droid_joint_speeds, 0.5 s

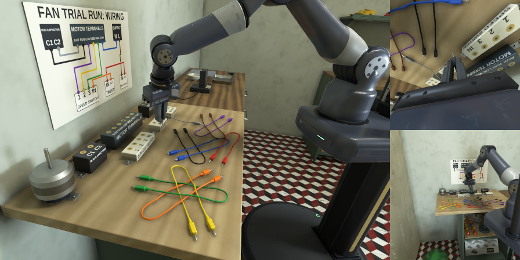R joints -1 64 52 -16 62 58, 675 -44 91, 5 -24 -97, 76 64 -12, 10. Torso joints 542. Base. Camera 649 650 388, -12 -89 -44, -99 10 6

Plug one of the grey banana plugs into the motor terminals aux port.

[-0.26, 0.15, -0.10, -1.01, -0.73, 0.48, 1.00, 0.000, 0.000, 0.000, 0.000]
